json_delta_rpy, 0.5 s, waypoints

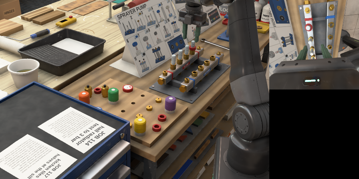R 326 -494 177, 0 -1 -100, -92 38 0, 48. Base. Camera 230 1045 846, 19 -83 -53, -97 -22 0

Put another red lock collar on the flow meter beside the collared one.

{"arm": {"position": {"x": 24.4, "y": 189.4, "z": -20.2}, "rotation": {"roll": 0.3, "pitch": 0.1, "yaw": 0.0}}}
